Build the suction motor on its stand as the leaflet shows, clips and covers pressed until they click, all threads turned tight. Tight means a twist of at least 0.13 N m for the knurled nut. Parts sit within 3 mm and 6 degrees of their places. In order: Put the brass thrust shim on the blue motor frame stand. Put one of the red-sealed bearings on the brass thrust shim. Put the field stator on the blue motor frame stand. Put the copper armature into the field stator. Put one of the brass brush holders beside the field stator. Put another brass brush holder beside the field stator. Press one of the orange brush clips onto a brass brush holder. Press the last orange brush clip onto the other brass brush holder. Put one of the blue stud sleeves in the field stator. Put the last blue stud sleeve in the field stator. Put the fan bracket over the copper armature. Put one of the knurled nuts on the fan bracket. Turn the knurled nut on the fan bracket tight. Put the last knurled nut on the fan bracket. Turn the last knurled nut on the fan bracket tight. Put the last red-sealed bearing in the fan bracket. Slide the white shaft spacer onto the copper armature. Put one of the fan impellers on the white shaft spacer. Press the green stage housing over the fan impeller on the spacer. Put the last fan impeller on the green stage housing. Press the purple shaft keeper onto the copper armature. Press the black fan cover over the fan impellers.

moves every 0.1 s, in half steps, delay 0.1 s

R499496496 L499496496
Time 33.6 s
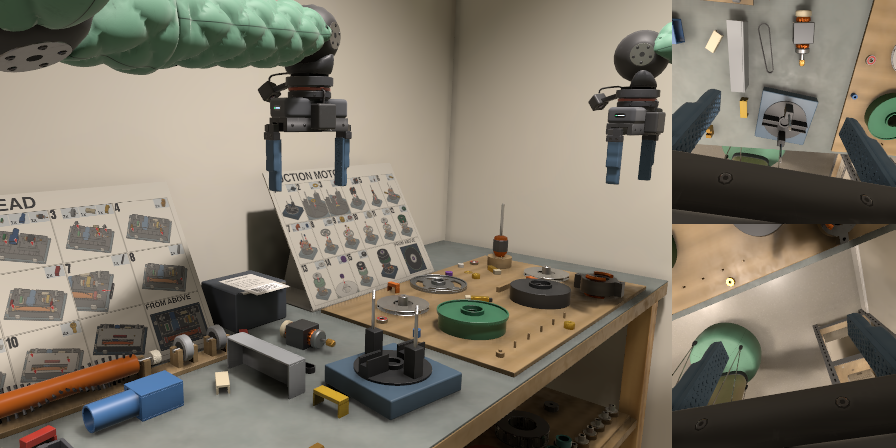C511 R633530513500600500579500562110e737439448 L490529469500600500579500562110e445479349

B501499500
B505495500
B511491500
B516487500
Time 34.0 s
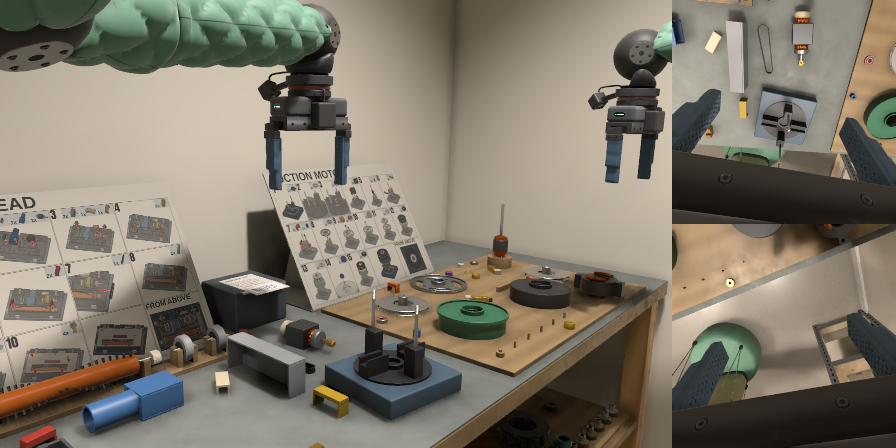C511 R633529514500600500579500562110e737439450 L490528470500600500579500562110e445479351

L501502504 B520482500
B525478500
B528476500
B529475500
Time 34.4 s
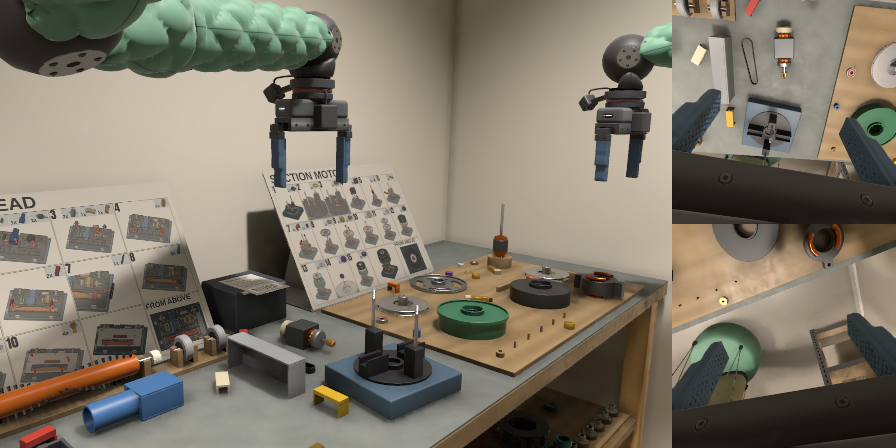C511 R634530527500600500579500562110e737440461 L491529483500600500578500562110e446479362

B531473500
B532473500
B530474500
B528476499
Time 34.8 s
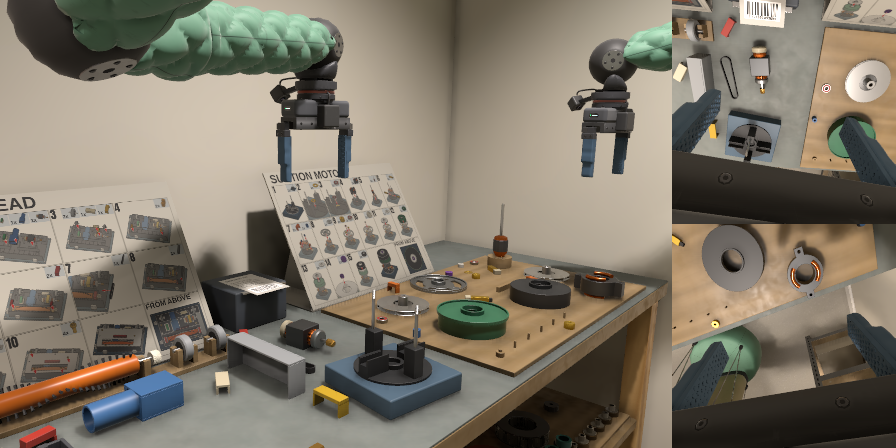C511 R634530544500600500579500562110e739439477 L491529499500600500579500562110e446479378

B525478499
B521482500
B517485500
B511490500
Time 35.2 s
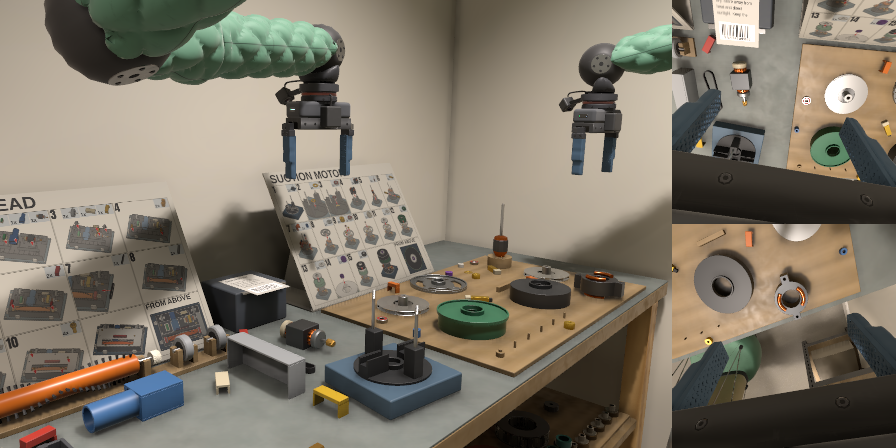C511 R635530557500600500579500562110e740439491 L492529513500600500579500562110e447479392

B505495500
R500494494
hold
hold
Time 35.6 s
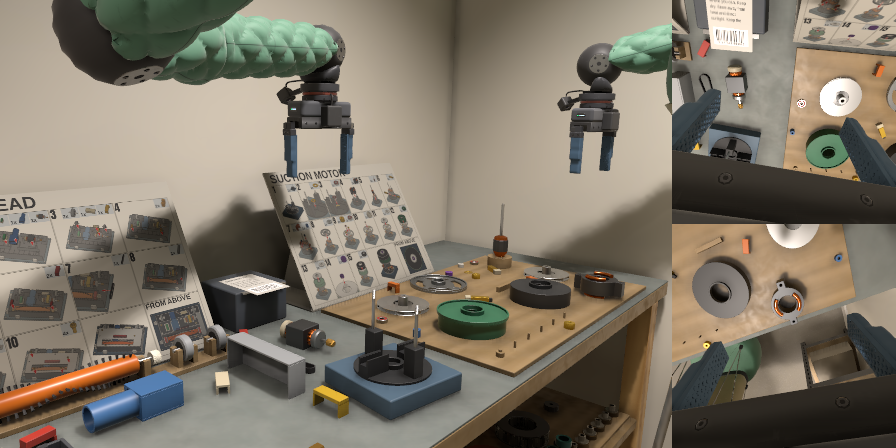C511 R635530559500600500579500562110e740439494 L492528515500600500579500562110e447479395

hold
hold
hold
hold
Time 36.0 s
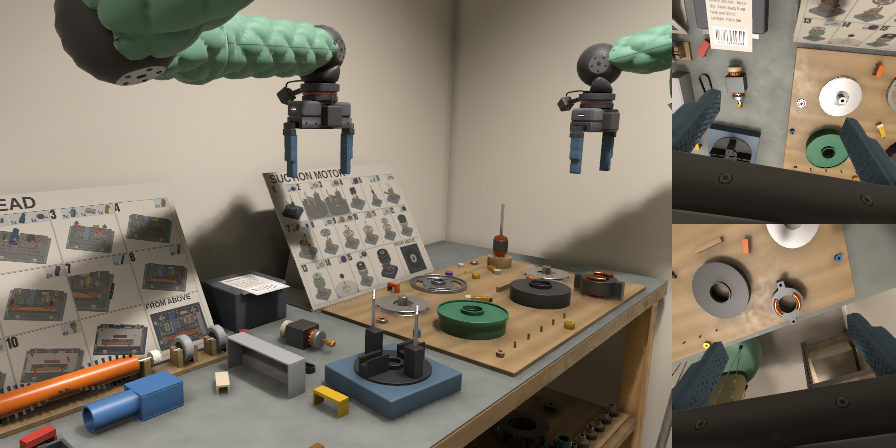C511 R635530559500600500579500562110e740439495 L493529516500600500579500562110e448479396

hold
R488504501500500500496 L495496476
R476518511500500500488 L492496457
R459532522 L483498434
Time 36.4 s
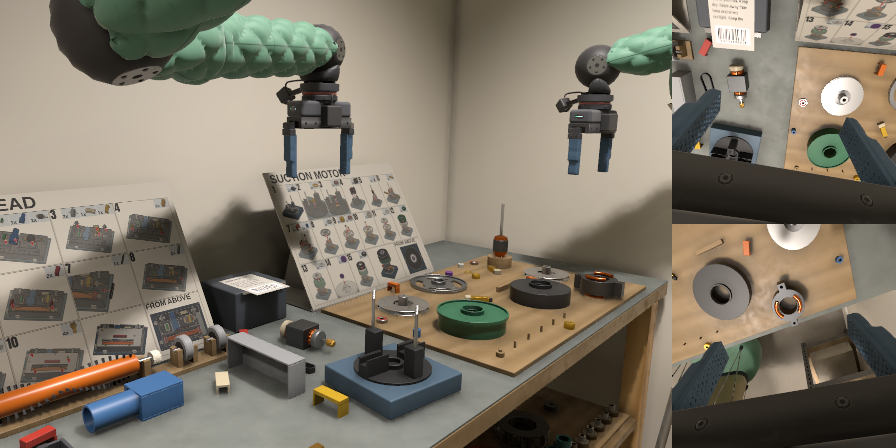C511 R634531560500600499579500562105e739440495 L492529513500600500579500562110e447479395

R448542530502500499488 L481498420
R436554537 L477500407
R431560541500500500488 L477498400e463502430
R427564544 L477498398
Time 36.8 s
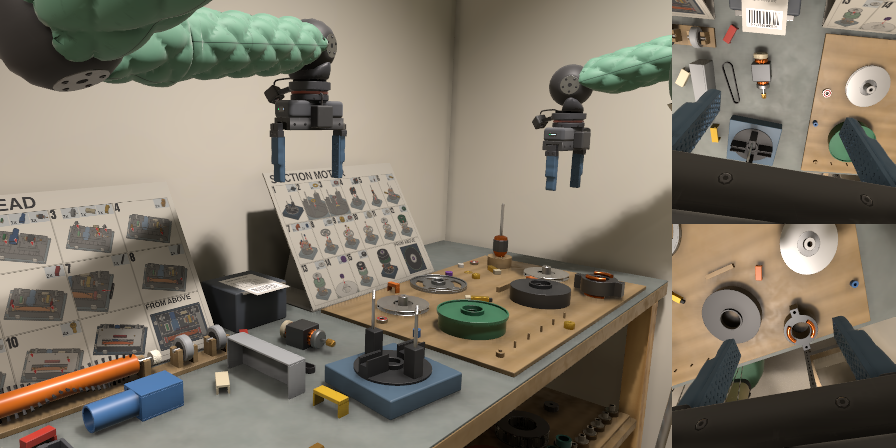C511 R622542568500600500579500562076e729446503 L488529496500600500579500562110e439481381

R427564544502498499490 L477496398
R427564544e400552550 L476498397
R427564544502500501489e397550547 L476496395
R427560544502500501500 L477498398
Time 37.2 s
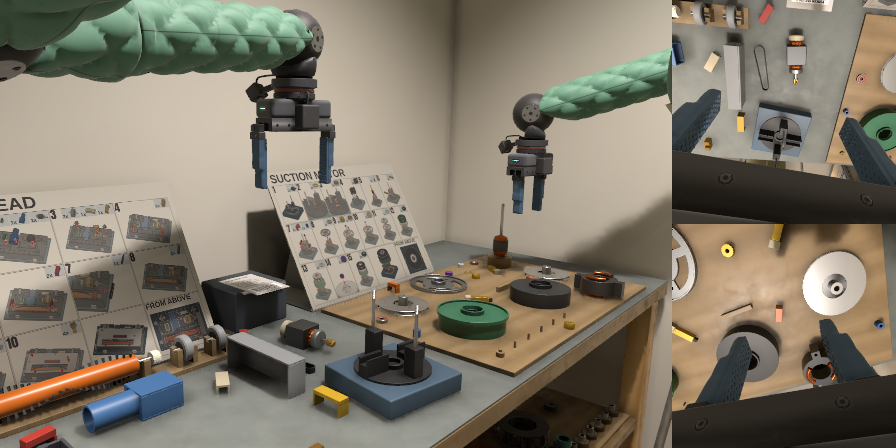C511 R607556577500600499578500563054e712456513 L483529475500600500579500562110e431481362

R425564545502500499489 L476498397
R425564545 L475498399
R425564545502500499491 L474498397
R436556539 L477498398e483482413
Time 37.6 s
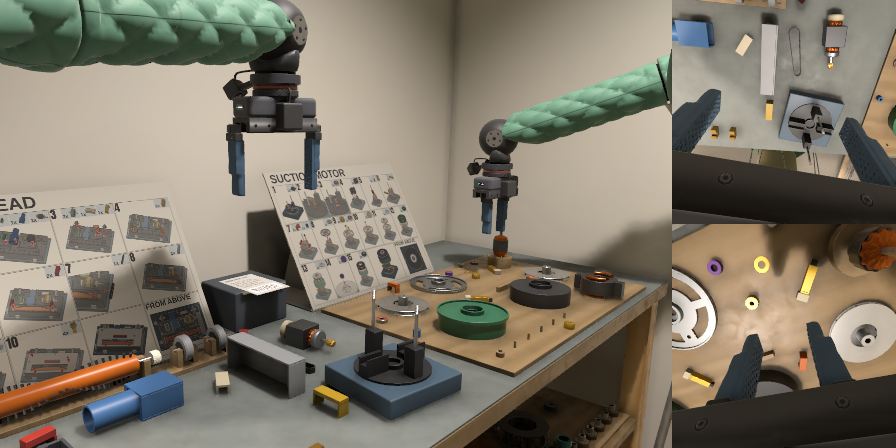C511 R592570587501600499578500562033e692466520 L478529455500600500579500562110e425479341

R444548535502498501500 L476498397
R467538522e424530510 L477496400
R484532509 L476498397
R498516501 L477498398
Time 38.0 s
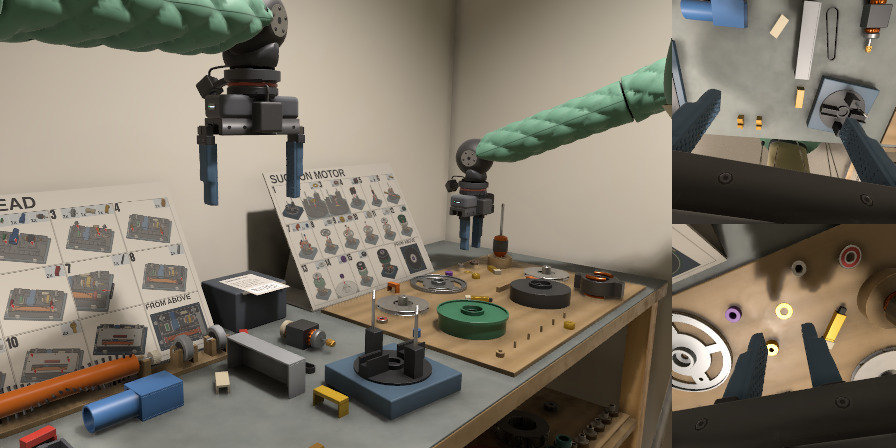C511 R582581594500600500578500563033e676474522 L473529434500600500579500562110e422475320

R499502498 L477498398
L476498397
L475500401
L475498399
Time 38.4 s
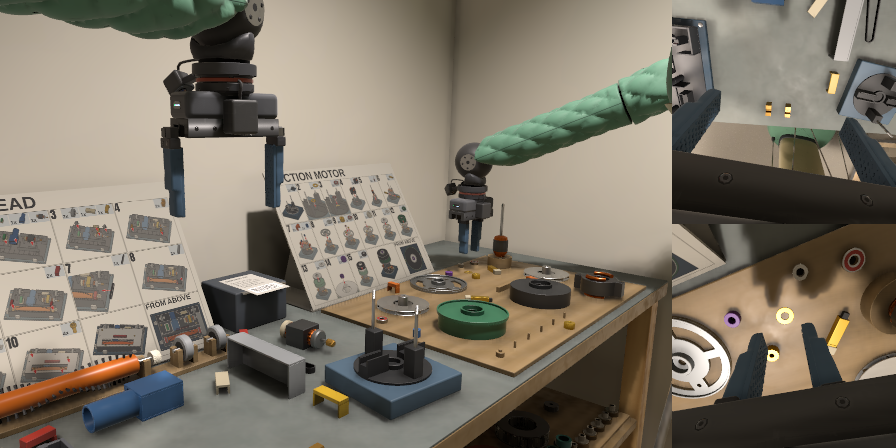C511 R581582594500600500578500563033e674475522 L468529412500600500579500562110e423468297

L475498399
L477498398
L477500400
L478498402
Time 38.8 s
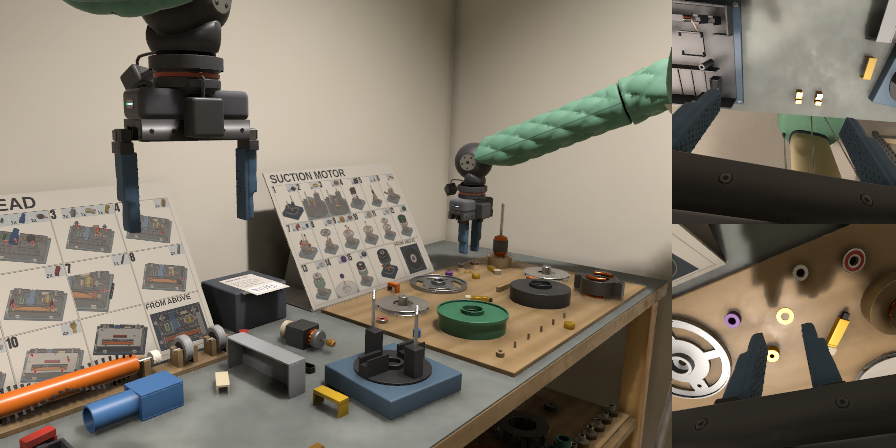C511 R581582594500600500578500563033e674475522 L463529392500600500579500562110e427458274

L480498410
L484498432
L489498449
L496498472
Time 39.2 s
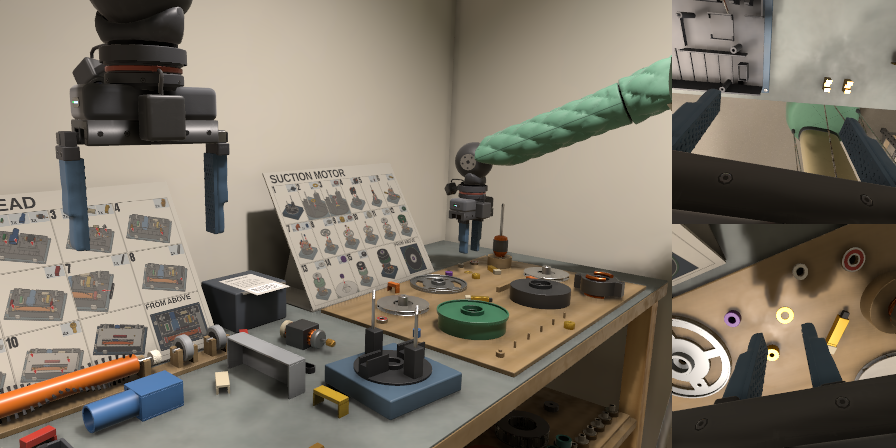C511 R581582593500600501578500563033e674475522 L459529375500600500579500562110e434445256

hold
hold
hold
hold
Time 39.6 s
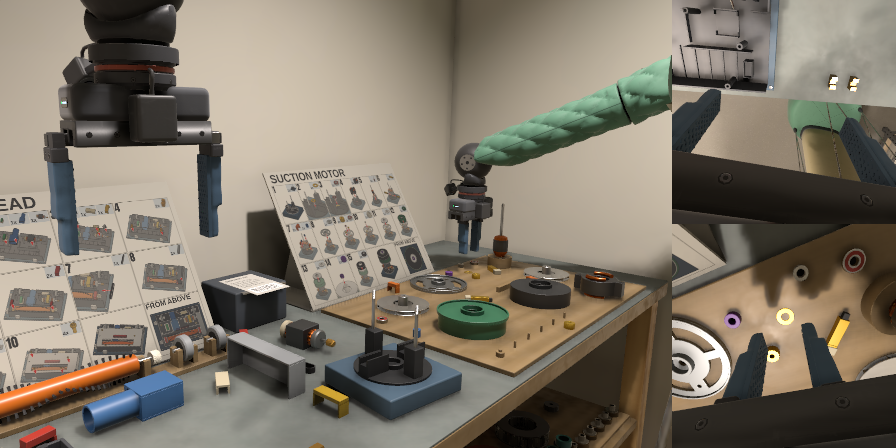C511 R581582594500600500578500563033e674475522 L459529373500600500579500562110e435443252

hold
R503494497
R503494497 L503496497
R503494497
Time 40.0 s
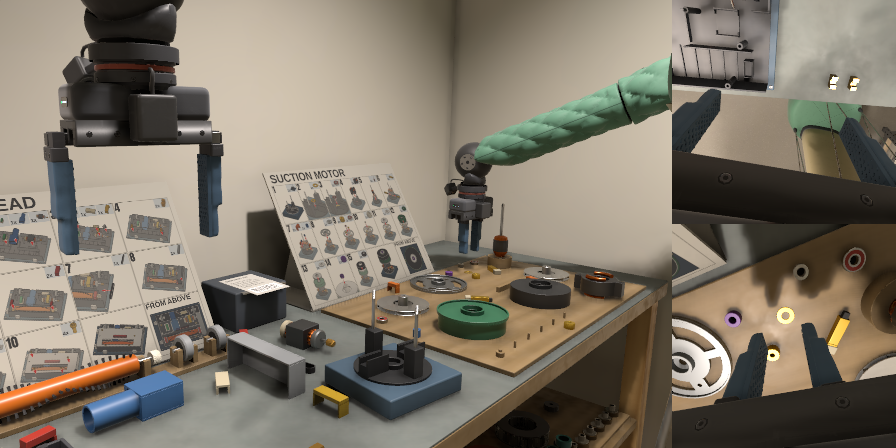C511 R581582593500600500578500563033e674475522 L459529373500600500579500562110e435443252

hold
hold
R502500499
R502508501
R502520501
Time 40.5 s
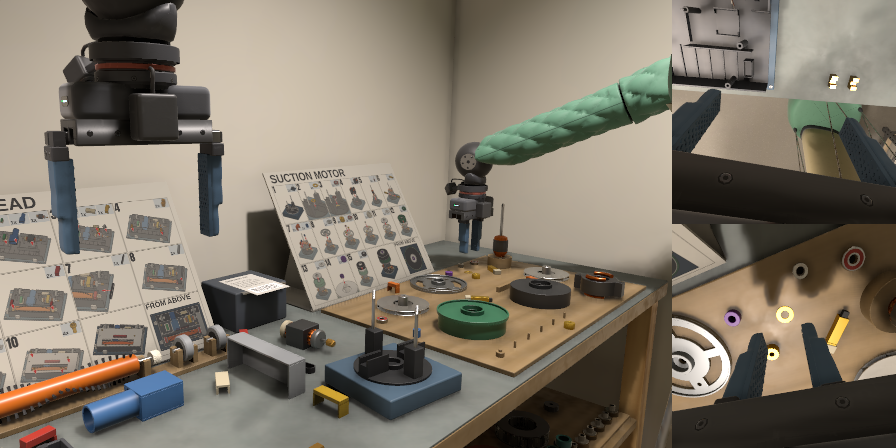C511 R581582593500600500578500563033e674475522 L459529373500600500579500562110e435442252

R502534501
R502542499498502501500
R502542499
R502536499500500500500
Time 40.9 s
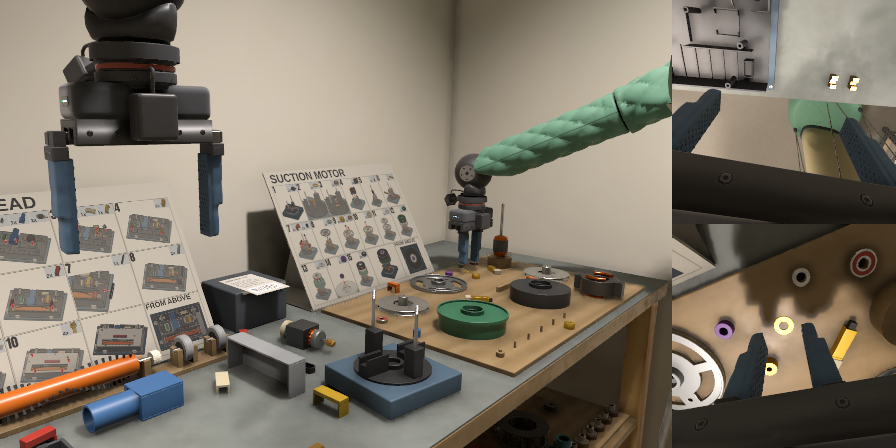C511 R582590594500600499578500562033e671479522 L459529373500600500579500562110e435442252

R502526499
R501516498 L503496497
R501506498
hold
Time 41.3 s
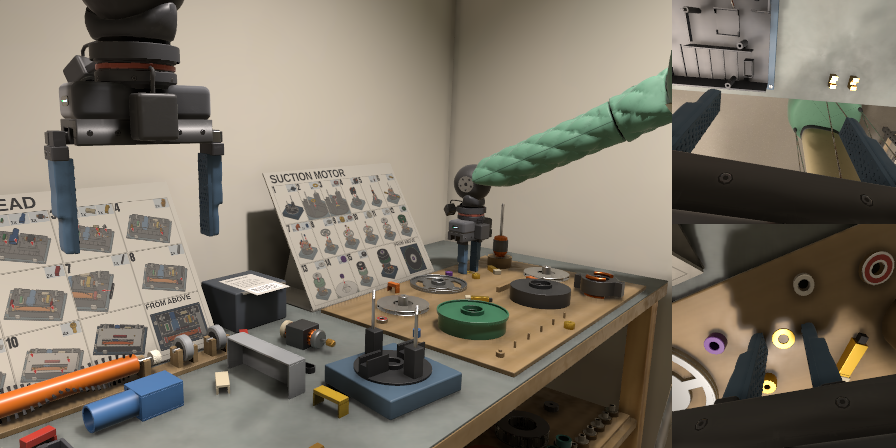C511 R582595594500600500578500563033e669482521 L459529373500600500579500562110e435442252

hold
hold
R502502499500500500467
hold
hold
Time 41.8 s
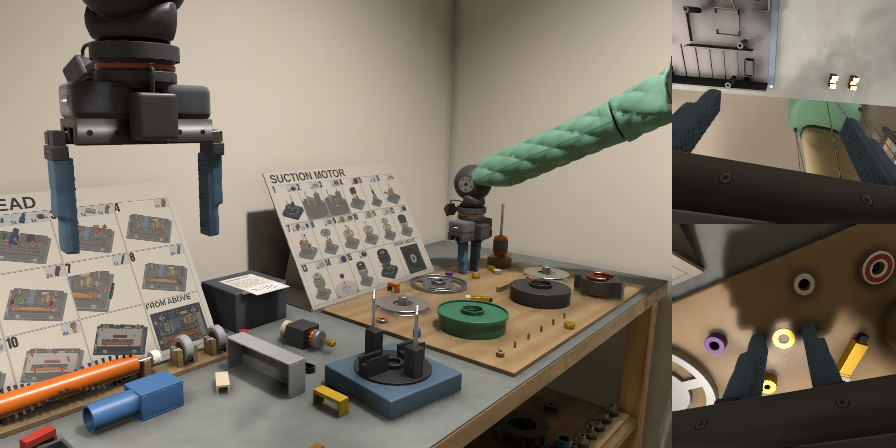C511 R582595594500600500578500563033e668482521 L459529373500600500579500562110e435442252

hold
hold
hold
R503484497
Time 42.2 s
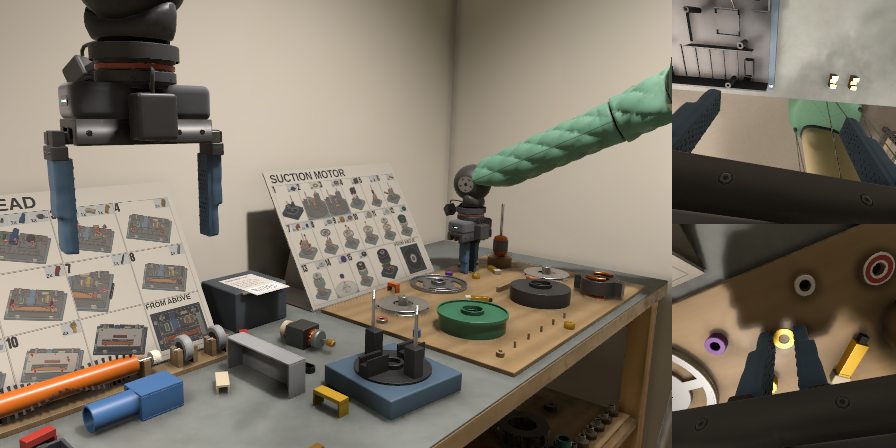C511 R581595594500600500578500563019e668482521 L459529373500600500579500562110e435442252

R503466495
R494446479499494498500e505474509
R485442456498488499500
R472454427497480497500
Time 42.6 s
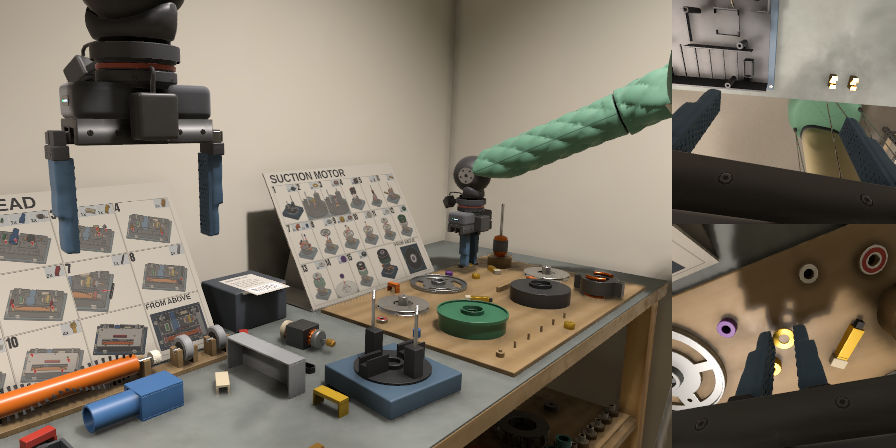C511 R580588591501600500576499565019e671479522 L459529373500600500579500562110e435442252

R464472406496472495500 L501498498
R457482394496468493500
R460484397496470493500e481496506
R458486391496468493500
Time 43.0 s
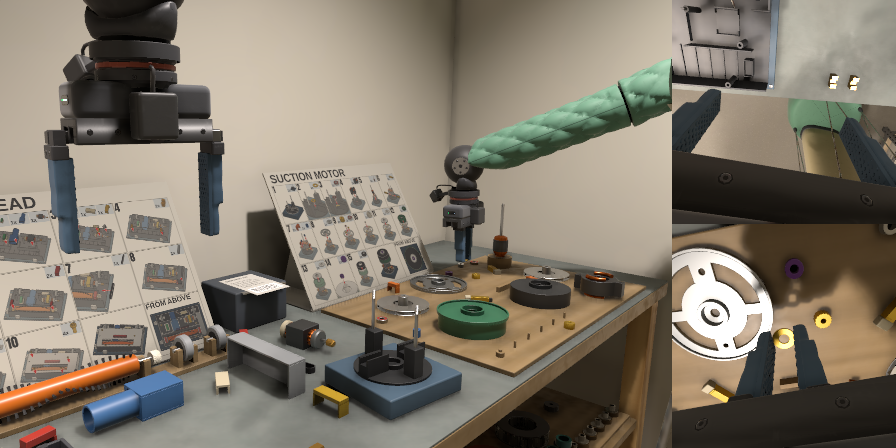C511 R573582572505600498562498578019e675476522 L459529372500600500579500562110e435442252

R459484395496468493500
R459484395494470493500
R460482397494470495500e464504506
R459484393496468495500e460504507
